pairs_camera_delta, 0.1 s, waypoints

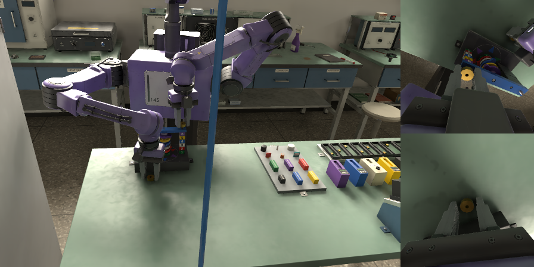R -175 145 1069, -6 86 51, -99 -10 6, 35. L -64 -40 1101, -5 86 51, -91 16 -37, 24. Base. Camera 698, 5 -86 -51

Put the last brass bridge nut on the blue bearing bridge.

R: position x=+0 y=+4 z=+3 | L: position x=+0 y=+3 z=+2 rotation rx=+0.2 ry=-0.1 rz=+0.1 grip=-24 | base forward=+0 left=+0 turn_left=+0.0
